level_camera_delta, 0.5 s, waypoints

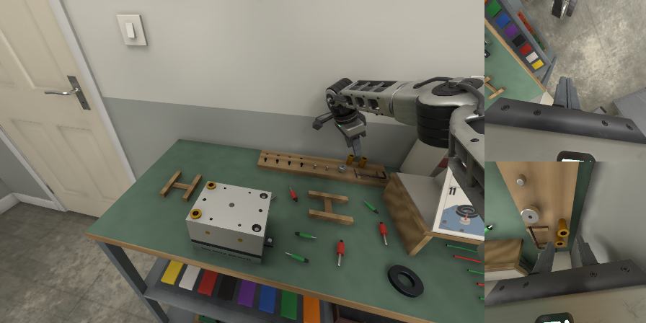R 374 356 560, 48 88 1, -2 0 100, 42. L -347 220 96, 0 100 0, -85 0 -53, 0. Base. Head -21 36. Camera 444, 0 59 80, 100 0 0

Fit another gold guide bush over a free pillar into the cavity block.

R500524500500500500500 L500500500500500500505 B500500500
